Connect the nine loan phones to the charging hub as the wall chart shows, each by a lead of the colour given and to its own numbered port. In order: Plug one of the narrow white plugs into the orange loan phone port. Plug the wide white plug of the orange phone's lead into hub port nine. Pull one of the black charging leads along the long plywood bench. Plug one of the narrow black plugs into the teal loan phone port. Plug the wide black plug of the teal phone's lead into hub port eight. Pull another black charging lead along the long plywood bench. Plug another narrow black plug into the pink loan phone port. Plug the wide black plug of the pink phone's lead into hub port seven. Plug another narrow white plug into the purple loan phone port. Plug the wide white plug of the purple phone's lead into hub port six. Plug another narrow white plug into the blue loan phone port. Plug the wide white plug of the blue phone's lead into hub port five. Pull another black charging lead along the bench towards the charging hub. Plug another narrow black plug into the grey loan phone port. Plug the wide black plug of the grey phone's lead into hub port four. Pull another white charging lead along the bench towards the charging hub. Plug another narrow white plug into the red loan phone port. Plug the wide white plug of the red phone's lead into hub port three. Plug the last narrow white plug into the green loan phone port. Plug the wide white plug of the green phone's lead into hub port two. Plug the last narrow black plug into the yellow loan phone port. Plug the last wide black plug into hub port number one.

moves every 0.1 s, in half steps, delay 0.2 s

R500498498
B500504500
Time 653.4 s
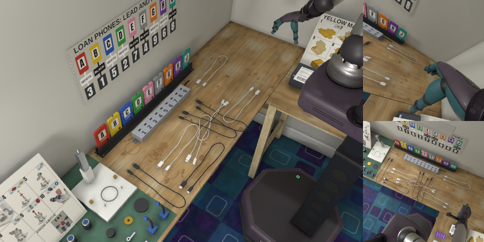C550 R622722559500600500428500570096t515488623i521606624m504606625r487607622l472604602e683601505

B501513500
B502526500
B503539500
B503550501
B503557501
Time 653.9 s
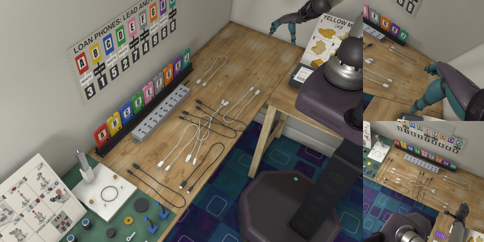C550 R617722555500600500428500570096t515488623i521606624m504606625r487607622l472604602e678600502

B504562501
B504564500
B504562500
B504558501
B503551501
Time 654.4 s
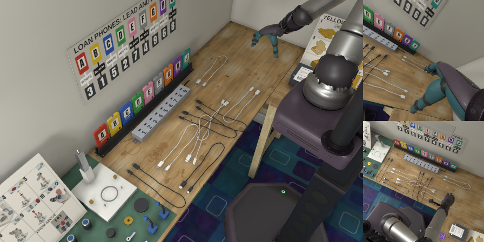C550 R592722533500600500428500570096t515488623i521606624m504606625r487607622l472604602e656600481

B502542500
B502531500
B501518500
hold
hold
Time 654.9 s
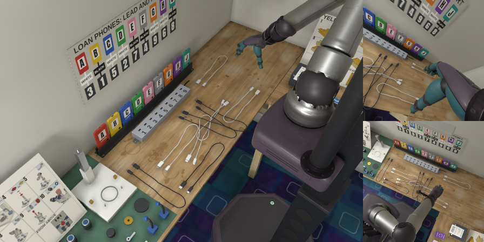C550 R575722517500600500428500569096t515488623i521606624m504606625r487607622l472604602e637600464

hold
hold
hold
hold
hold
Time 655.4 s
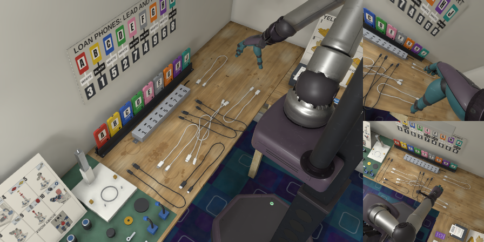C550 R575722517500600500428500569096t515488623i521606624m504606625r487607622l472604602e636600463

hold
R500500498
R500508498e500508500
R500520498e500520500
R500534498e500536500
R502548498e502548502
R502560498e505560507
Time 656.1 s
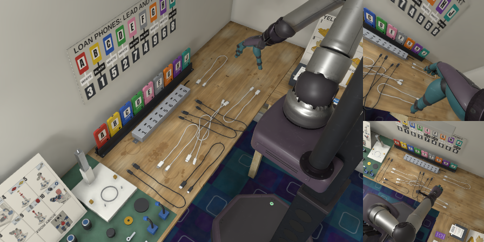C550 R575723517500600500428500569096t515488623i521606624m504606625r487607622l472604602e636602463

R502564498e505562507
R500560498e503560504
R500558500e500558502
R500556498e500558502
R500554498e500554500
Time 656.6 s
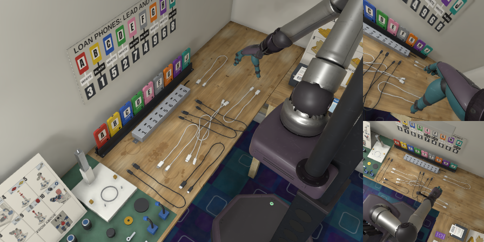C550 R575735517500600500428500569096t515488623i521606624m504606625r487607622l472604602e637613465

R500554498e500554500
R500552498e498552498
R500552498e500554498
R502552498e500554498
R502552498e500554498
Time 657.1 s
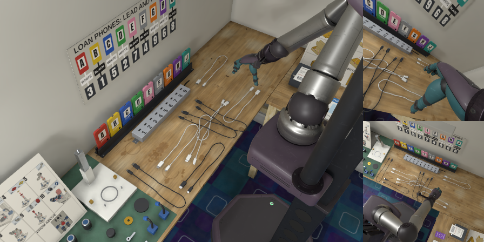C550 R575746517500600500428500569096t515488623i521606624m504606625r487607622l472604602e637624465

R502554500e500554500
R500554500e500554500
R500554500e500556500
R500554498e500556500
R500550498e499552496
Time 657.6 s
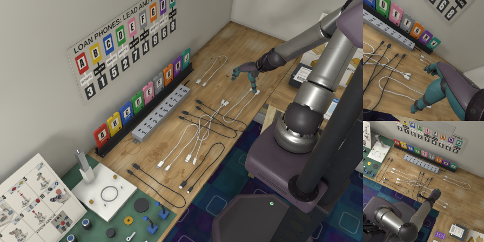C550 R575757517500600500428500569096t515488623i521606624m504606625r487607622l472604602e637635465

R500542498e494544489
R500528498e494532489
hold
hold
hold
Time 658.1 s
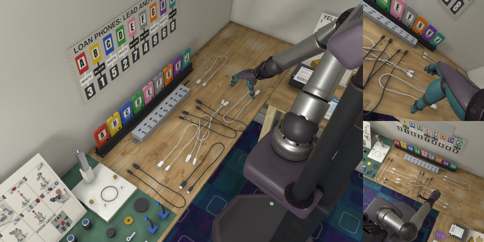C550 R575767517500600500428500569096t515488623i521606624m504606625r487607622l472604602e636645463

hold
hold
Ri498500500m500487500r500495501
Ri496500500m500461491r500472499l501485506
Ri495500500m501444468r501440477l505454502
Rm502454454r502442452l507437477
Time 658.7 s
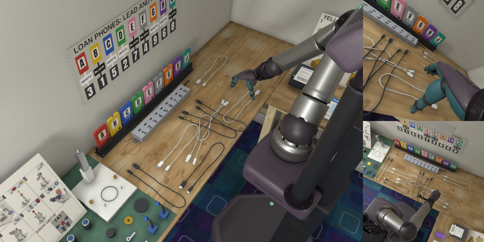C550 R575768517500600500428500569094t515488623i519606624m504589624r487597623l472601604e636646463

Ri498500500m502477460r505467448l506453454
Rr502492471l504482458
hold
Rm500500498r500500498l501500496
R496496503t500509501i500491501r500501496l501501497
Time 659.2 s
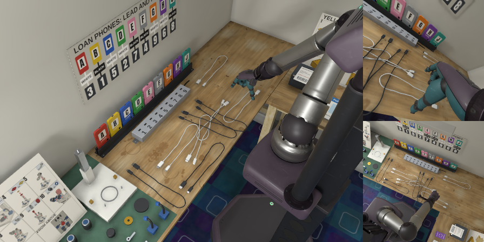C550 R575768517500600500428500569071t515488623i516605624m506543575r490540570l478538564e636646463

R486488513500498500500t500512501i500489501
R471482530500496500500t500513501i500487500r500500498l500501498
R453486550500494500500t500510497i499487491
R434496570500492500500t500511490i500486484
R421508585500488500500t501513483i501489484
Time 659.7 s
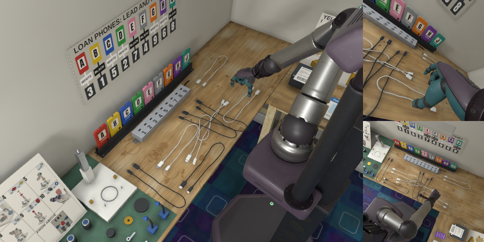C550 R572766520500600500427500569051t515501624i515591625m506543574r490540566l479539559e633645464

R410518593502486500500i502490491
R407526597502486500500t501511491i502490497
R407532597502486500500t500511497i501489500
R407538597502488500500t501510499i500495500
R412544592502488500500t500505500i499500500
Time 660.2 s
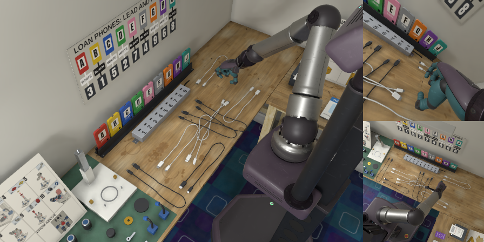C550 R556769538500600500422500562023t517519607i517571608m506543574r490540566l479539559e618650476

R418550583502488502500t500498499i500498499m500500499r500500499
R432554570502490502500t500499500i500498500m500500501r499500500
R449560551500492502500t500502500m500500501r499500500
R468556533m500500501r500500501
R483538518t500501499i500498499r501500500
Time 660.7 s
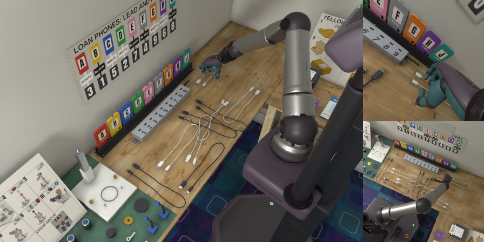C550 R539779556500600500417500555015t517524606i517566608m506543574r490540566l479539559e603665491

R493518507502500500500t500503498i501495498m500500498r500500498l500500499
R498504500t500500499i500499500m500500499r500500499l501500500
Rt500503499i500497499m500500499l500500499
Rt500500501i499502501m500500501r500500501l500500501
Ri500502501
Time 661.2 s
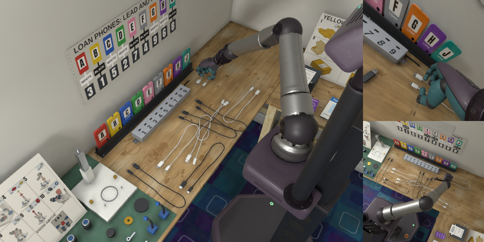C550 R536785559500600500416500554010t517528605i518564607m506543573r490540565l479539559e599673495

hold
R502496498
hold
R502496498
hold
hold
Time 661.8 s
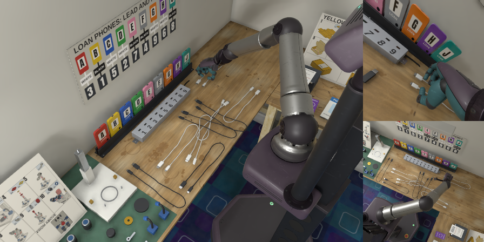C550 R536785559500600500416500554011t517528606i518566608m506543574r490540566l478539560e599673495

R500518500500502500500
R498540502500504500500
R498552502
R500548502
R500536500
R502524498
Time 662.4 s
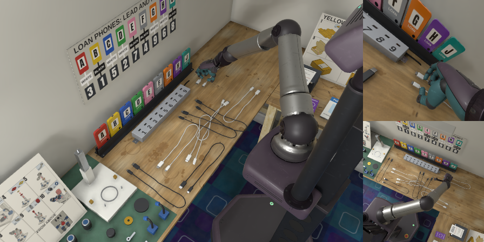C550 R536790559500600500417500555011t517528606i518566608m506543574r490540566l478539560e599676497

R503514495
R507506493
R516502487
R525500481
R532498478
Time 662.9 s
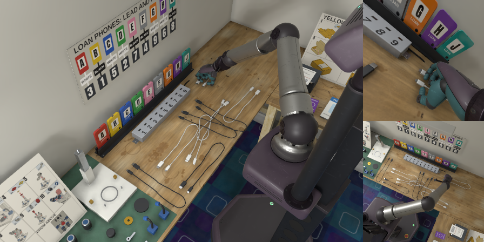C550 R536795559500600500417500556011t517528606i518566608m506543574r490540566l478539560e600680498

R534498477
R523498483
hold
R500500498
R493502503
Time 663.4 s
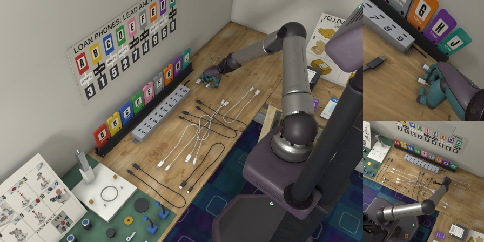C550 R541795556500600500417500556011t517528606i518566608m506543574r490540566l478539560e605679497

R493506503
R494510503
hold
hold
hold
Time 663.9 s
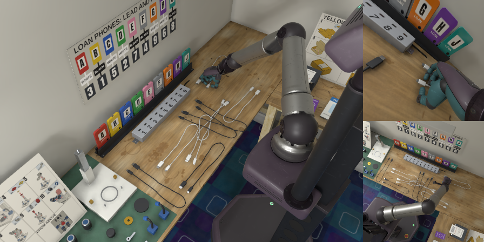C550 R541796556500600500417500556011t517528606i518566608m506543574r490540566l478539560e605680498

hold
hold
Ri499500500
R502502498
hold
Ri499501500
hold
Ri499501501
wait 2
R500498498500494500500
R502496498500488500500
R502498498500482500500
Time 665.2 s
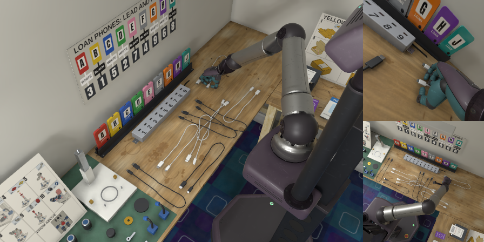C550 R541797556500600500417500556011t517528606i517565607m506543574r490540566l478539560e605680498

R500500498500482500500i499501501
R500502498500486500500
hold
hold
hold
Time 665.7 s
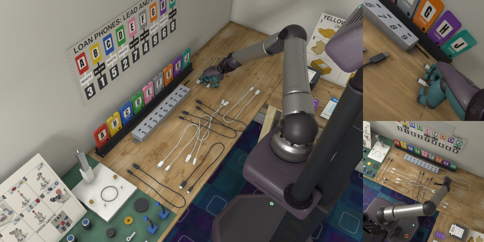C550 R541797556500600500412500547011t517528606i517566608m506543574r490540566l478539560e607682499

hold
Rt501505500i501495500
hold
hold
Rt500502500i500496500
Ri500496500
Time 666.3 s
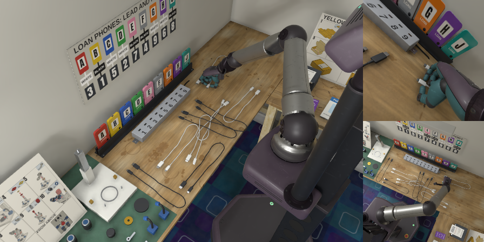C550 R540797556500600500411500546005t518532606i518562607m506543574r490540566l478539560e607683499

Rt500501501i500496501
Rt500503500i501496501
Rt500500499i500499500
Rt500503497i500497497m500500498r500501498l501500498
Rt501506496i501494496m500500497r500500497
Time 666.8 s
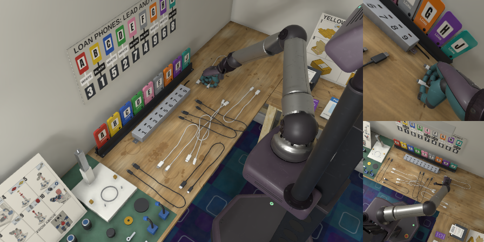C550 R540797556500600500411500546001t518534607i519558608m506543574r490540566l478539560e607683499

R502498498m500500497l501500497
R502492498t501507498i501493498m500500497r500500497
R500484498i501493497m500500497r500500497l501500497
R500474498m500500497r500500497
R500466498t500508496i501493496m500500497r500500497l500500498
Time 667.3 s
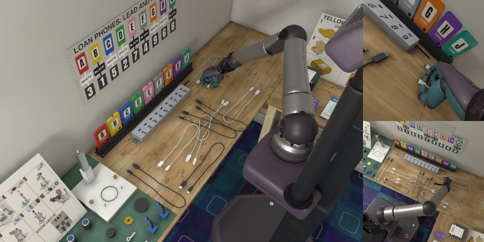C550 R541797556500600500411500546001t518534606i518557607m506543570r490540562l479539557e607683499

R500458498m500500497r500500497l500500498
R500462498
R500474498m500500497r500501498l500501498
hold
R502494498
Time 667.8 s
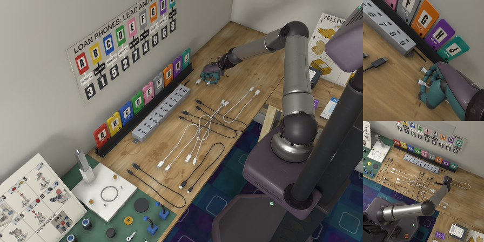C550 R540790556500600500411500546001t518535606i518557608m507543566r490540558l479539553e607678497

Rm500501499r499501499l500501499
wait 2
Rm500501499r500502499l500501499
R501484494507500497500t502513494i503488493m500501500
R503456485519500490500t502518490i503484489r500501500
R501430473535498479500i504483489
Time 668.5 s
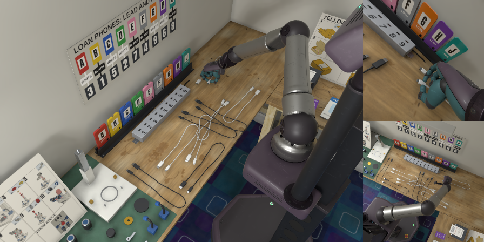C550 R541789556500600500411500546001t518535606i518557608m506545563r490542557l478542551e607676496

R499418462551498468500t502518489
R494418456562498462500i503482488r500501499
R487422456567498457500e343388392
R482424459569494456500e331412384
R478426461569490456500e340440386
